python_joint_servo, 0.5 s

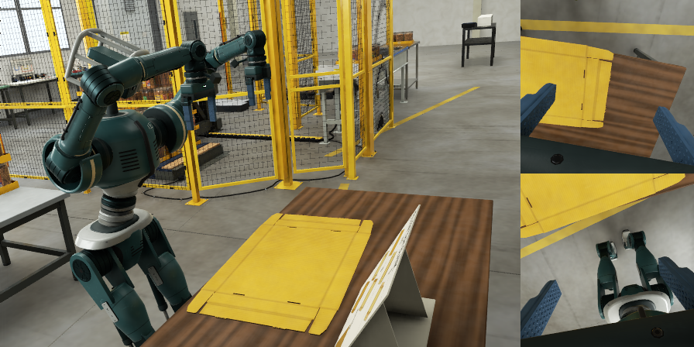R joints 137 6 -95 80 -44 98 -104, 350 44 453, 0 0 -100, 0 -100 0, 110. L joints -6 129 27 91 131 -104 18, 367 388 459, 0 0 -100, 0 100 0, 110. Torso joints 427. Base. Camera 1205 -1119 730, -48 83 -30, 88 47 -9
right.servo_j([2.390, 0.099, -1.661, 1.404, -0.766, 1.702, -1.819])
right.gripper.move(0.110)
left.servo_j([-0.104, 2.253, 0.472, 1.597, 2.283, -1.815, 0.322])
left.gripper.move(0.110)
torso.move(0.427)
base.move(0.000, 0.000, 0.000)

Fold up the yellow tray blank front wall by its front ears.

right.servo_j([2.391, 0.103, -1.660, 1.409, -0.765, 1.701, -1.817])
left.servo_j([-0.101, 2.254, 0.472, 1.599, 2.284, -1.816, 0.324])
base.move(0.058, 0.055, 0.051)
